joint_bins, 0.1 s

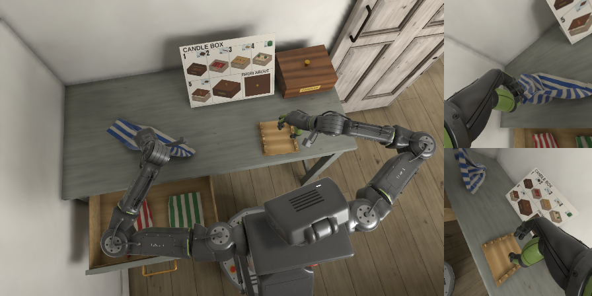R joints 95 59 -83 129 76 -60 43, 411 -115 1013, 2 13 -99, 82 57 9, 40, tips 15 19 124, 24 74 125, 6 74 125, -10 40 66, -21 39 59. L joints 72 81 -48 122 60 -93 45, 427 421 1063, 4 22 -98, -96 -27 -10, 0, tips 16 -43 122, 23 -57 125, 6 -55 124, -10 -43 56, -22 -41 51. Torso joints 380. Base. Camera -16 211 2052, 36 -5 -93, -18 -98 -2

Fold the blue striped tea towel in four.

128 129 128 129 128 128 129 106 128 128 128 128 128 128 128 128 128 128 128 128 128 128 128 128 129 128 129 129 128 128 0 128 128 128 128 128 128 128 128 128 128 128 128 128 128 128 128 129 128 128
